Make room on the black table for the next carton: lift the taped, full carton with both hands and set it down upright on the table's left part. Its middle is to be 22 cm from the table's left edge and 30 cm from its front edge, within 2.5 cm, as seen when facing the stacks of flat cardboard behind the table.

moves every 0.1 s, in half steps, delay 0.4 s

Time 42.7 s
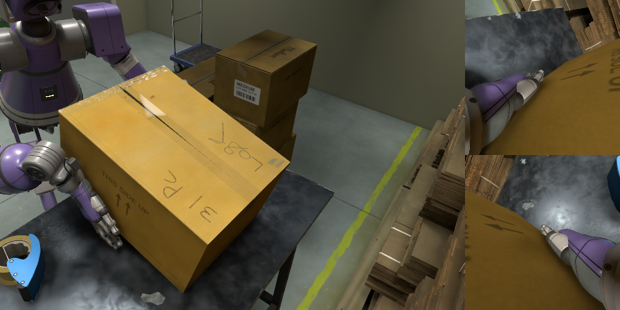C537 R445671418577539550500579438028t555604574i527641600m505653602r482644598e344664436 L478670461482538409437424481010t555397574i527356597m504388625r487411623e444678554

Rm500483508r500481509
Rm500487504r501481507
Rm500492501r501480505
Rm500494500r501485503
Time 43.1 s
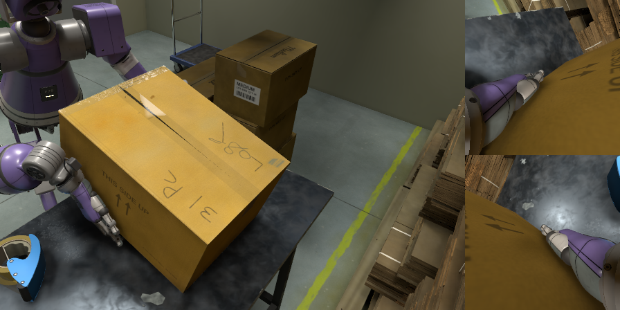C537 R445671418577539550500579438017t555604574i526641601m504630620r486624615e344664436 L478670461482538409437424481009t555396574i527356597m504388624r487415621e444678554

Rm500493500r501489501
Rm500493500r500493499
Rm500493499r500495499
Rr500495498
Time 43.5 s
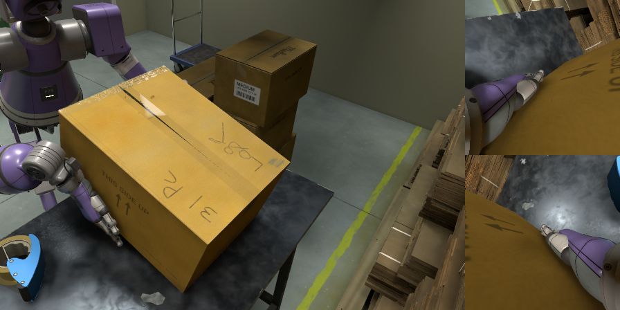C537 R445671418577539550500579438008t556604574i526641601m504613626r487597625e344664436 L478670461482538409437424481009t555396574i527356597m504388624r487415621e444678554

Rr500494498
R521496527485512519500r500494498 L487502482523486495500
R520498525484512518500 L485502484522486494500
R519502524481514515500 L487506485522486491500
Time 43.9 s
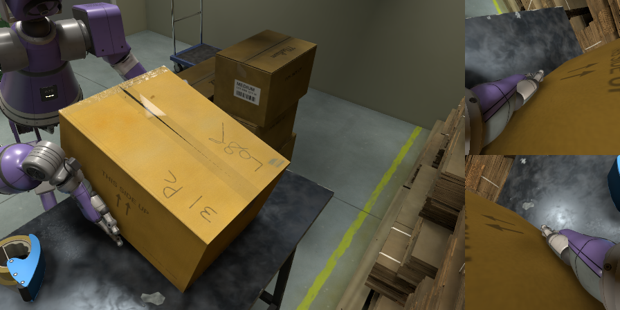C537 R445671418577539551501579439004t556604574i526641601m504603626r487588624e344664436 L478670461481538409438424481009t555396574i527356597m504388624r487415621e444678554

R517504525480514513500 L488506487519486488500
R516504523477512510500 L486508488516486485500
R516504523476512509500 L486508488515486484500
R515504522476512506500r501500500 L486508488515486484500
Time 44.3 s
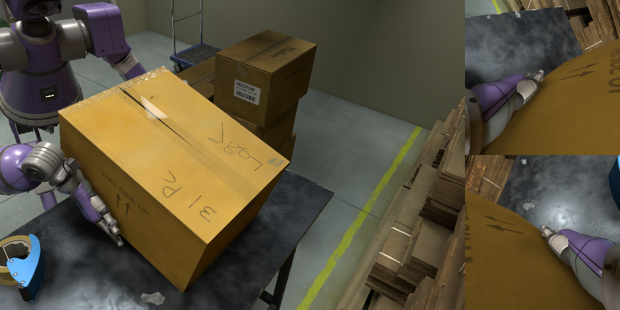C537 R445672417578538550502578438003t555604574i526641601m504602625r487581622e343664436 L477671461482537409437424482009t555396574i527356597m504388624r487415621e444678555

R515500522476512506500 L486504488514486482500m501501501
R515494522474512504500m502499501r501499499 L488500490512486481500m503501501r501499500
R515488522473514503500m504498501r501499499 L489492488511488479500m505502501r501499501
R515480522474514502500m507496501r502498499 L488486490510486478500m507505501r503500501
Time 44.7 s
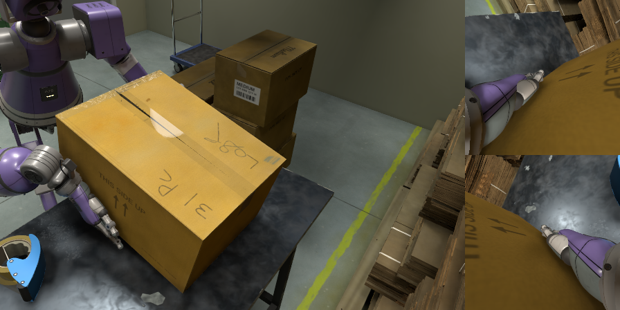C537 R445674417581536547506574433003t555604574i526641601m503603625r487581622e340667437 L477673461485534407432428485009t555396574i527356597m503388624r487415621e441679559

R513472523476512500500m510492501 L488478490510486478500m509508502r504502500
R513466526476512500500m510489501r503497500 L483472491510488478500m511512502r506505499
R513462529477512499500m509485501r504496500 L481468491508488479500m510514503r507508499
R514466530480510499500m509483501r504495500 L481472491509488481500m510516503r507510498
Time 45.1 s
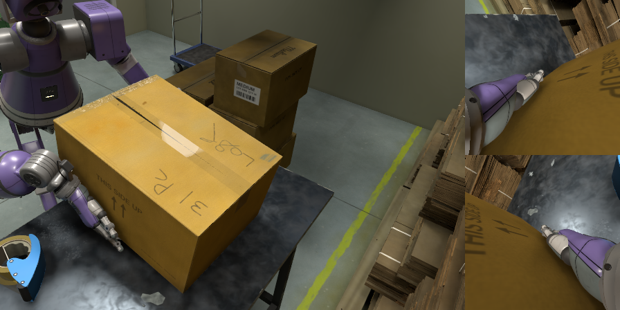C537 R444676416583534544510569428005t555604574i526641601m501606625r487582621e335669439 L477675462487532406427432487011t555396574i527356597m501385624r486413622e439680564

R514470530482510501500m508482501r504495500 L479476489508490482500m509516503r506511498
R513472529m507482501 L479480486m507515503
Rm506482501r501496499 Lm505513503r503510498
Rm505483501r500496498 Lm504512502r501510498
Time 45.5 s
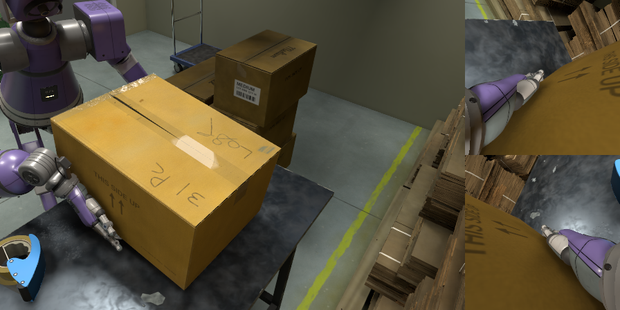C537 R444674416585533541511565425004t555604574i526641601m504604625r488581622e334669439 L478673463490531405424436487009t555396574i527356597m505388624r488414622e438680565

Rm504484502r498496498 Lm502510502r500510498
Rm503485502r497497498 Lm502508502r500510499
R514474525 Lm504507502r501509499
Rm506485502r500498500 Lm507506501r504508499
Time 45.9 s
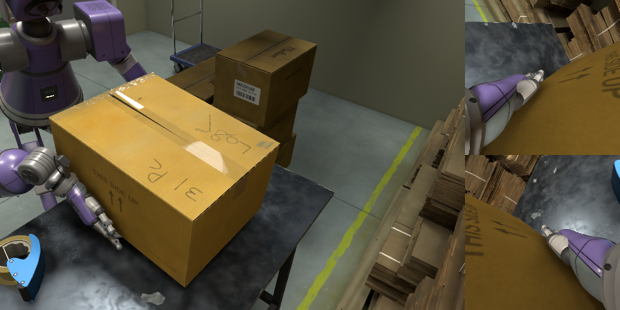C537 R444673416585533541512565425003t555604574i526641601m505602625r489581622e333670439 L478672463490531405423437487009t556397574i527356597m505390625r489415621e438680566

Rm508484502r502498501 L473484482m510506501r507508499
Rm509484502r504499502 Lm511506501r507507499
Rm509483502r506499502 Lm511506501r507507499
Rm508483501r506499501 Lm511507501r507507499
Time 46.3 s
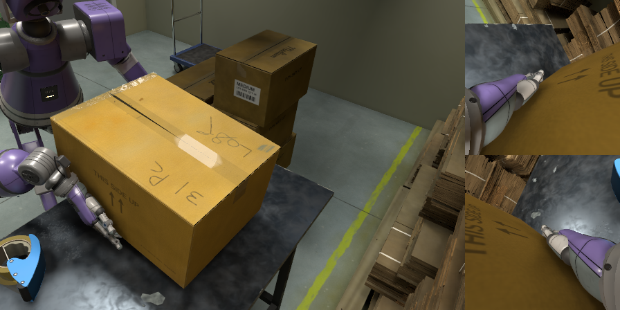C537 R444674416585533541512565425004t555604574i526641600m502603625r485580620e333670439 L479672463491531406423438487009t555396574i527356597m501389625r484416622e438680566

Rm508483501 Lm509507501r507507498
Rm507484500r502496498 Lr507506498
Rm505485500r499496498 Lm505507501
Rm504486500r496496498 Lm503506502r505505498
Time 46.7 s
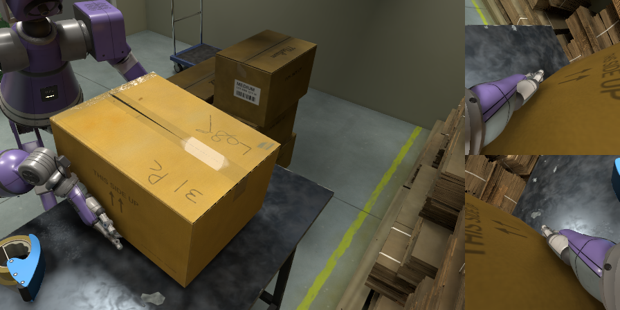C537 R444674417585532541512565425003t555604574i526641600m504603626r489582623e333670439 L479672463491531405423438487009t555396574i527356597m505388624r487416622e439679566

Rm503486500r495495497 Lm501506502r504505498
Rm503487501r495495498 Lm500505502r503505499
Lm500505502r503504499
Rm507487502r501498502
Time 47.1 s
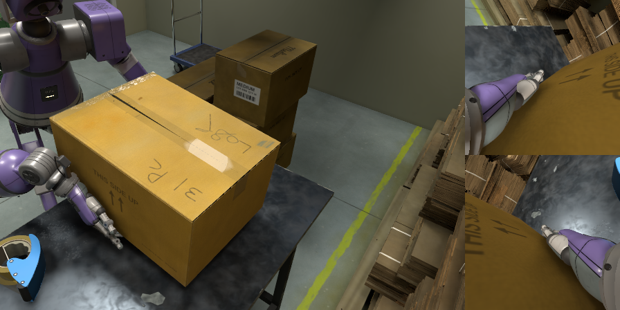C537 R444673417585532542512565425003t555604574i526641600m505602625r489582621e333670439 L479672464491531406422438487009t555396574i527356597m506389624r489416621e439679566

Rm509486503r506499503 Lm504505501r506504500
Rr507498503 Lm507506501r508504500
R514470525r507499502 L470486482m509507500
R518468529m509484502r507498500 L471482483509488489500m510507500
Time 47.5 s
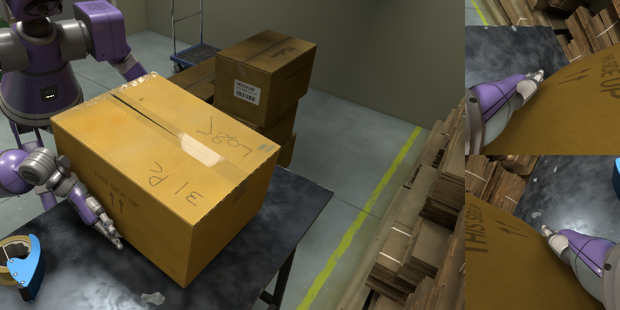C537 R444674417585532541512565425004t555604574i526641600m501603624r483579620e333670439 L479672464491532406422438487009t555396574i527356597m501388625r486415621e439679566

R525464534480510502500m508484501r506496498 L476478489508486488500m509506500r507506499
R532460541479510500500m507484500r503496497 L480472493508486485500m508505501e507502469
R537456547m506487499r500497497 L483472499509486486500m506504502r505505499
R541456554482510501500m505489499r497497497 L487470504510484488500m503502502r503505498
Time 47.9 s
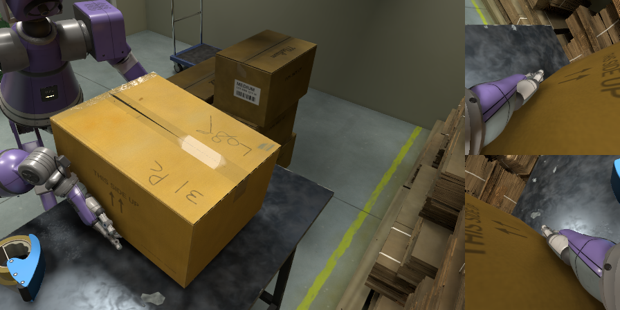C537 R444673416585533541511565425004t555604574i526641600m504603626r489583624e333670439 L479672463491532406423438487009t555396574i527356597m504389624r488415622e439679566

R545458559m504492499r495496498 L491474508509484489500m501502502r502505498
R549462563484508501500m504494499r494495499e560502521 L494476511509484489500m499502502r502504498
R555462566484506501500m506495500r496495501e563496516 L495478513509484489500m500502501r503504498
R556464568484506503500m509496501r500496503e559482503 L498480513509484492500m502503500r505504499
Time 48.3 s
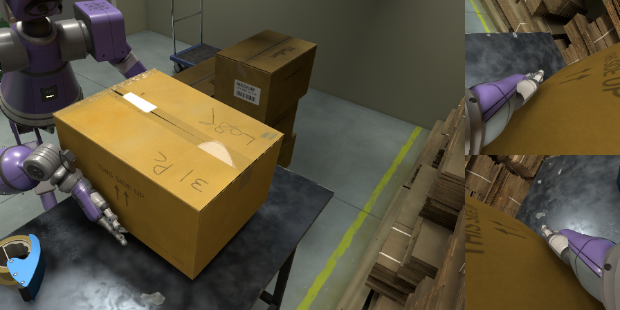C537 R448670418585533541513562423002t555604574i526641600m505600625r490582621e336669439 L482669466494531405421441486009t556397574i527356597m506389625r489415622e439678568

R559464568486506505500m510495502r505496503e558472493 L498484513510484493500m506504499r508505499
R560466569486506505500m510493503r507497503e560468494 L499488514510484493500m509503498r508506500
R560470569486506505500m510491503r507497501e561468496 L498492515509482495500m511504498r508507500
R559470568486506505500m509488502r507495498e562464497 L497494511510482496500m511504499r507507500
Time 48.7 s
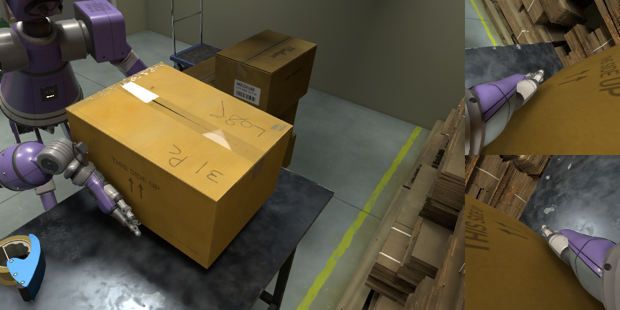C537 R455668424585531543517561422004t555604574i526641600m500603624r482580621e341669441 L488666473499531405420443483010t555396574i527356597m501387625r485415621e440677572

R556472565486506505500m508486500r507495497e565462497 L495496507510484499500m511504500r507507499
R558472561485506508500r506497497e567458499 L494498503510484502500m510503502r507507499
R555476558484506509500m505486500r503495497e568456503 L493502501510484502500m508502503r507506498
R554480556484508509500m502485500r500493498e566456505 L492504500511484501500m505502503r505506498
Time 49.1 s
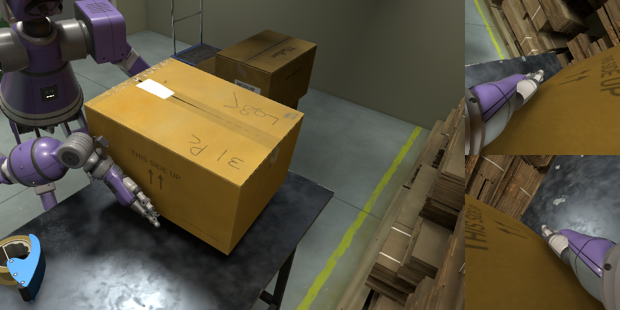C537 R464668431583531546520562424005t555604574i526641600m505605626r488583624e348664438 L496665482504531405420444478009t555396574i527356597m504389623r487415622e440675577

R551486556484508506500m501483500r498490498e563458507 L492504497511486501500m502502502r504505497
R545492556485508508500m501482500r497488498e560462510 L489506494513486499500m499504501r502504497
R543494553487508509500m502481501r498486498e557466515 L488506490513486499500m497506500r501504498
R537492550487510509500m506481501r502485499 L487506485511484498500m498505499r502505499
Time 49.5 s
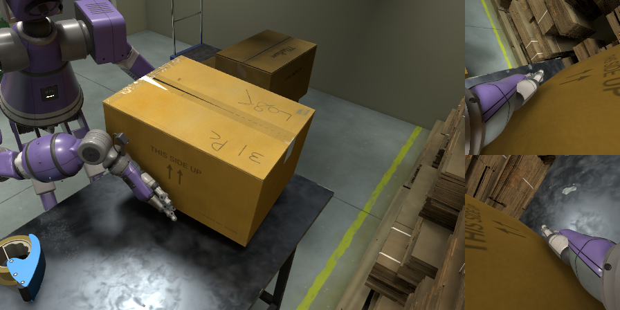C537 R473668437580533550521563425005t555604574i526641600m506605625r490584621e355657436 L503667489506533406423441475010t556397574i527356597m507388625r489416622e440673580

R532492550488510508500m509481501r505486499 L484502482511486498500m501505499r504505500
R525490548487510506500m509481501r507486499 L480500478513488499500m505506499r507506501
R518488546486510505500m509481501r507486499 L476496473513488499500m509506500
R515484543486510505500r507486498 L473494470m511506502r508507501
